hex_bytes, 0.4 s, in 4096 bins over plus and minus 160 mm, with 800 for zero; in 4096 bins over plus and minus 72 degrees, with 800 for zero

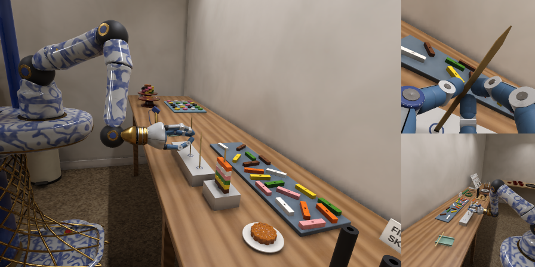R -18 265 781, 94 4 33, 33 -1 -94, 9, tips 0 -14 147, 11 6 146, -10 6 147. Base. Camera 383, 2 31 95, 100 -7 0

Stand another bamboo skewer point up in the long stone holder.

7EE812805800800800F3B800800800800800800800800800800800800
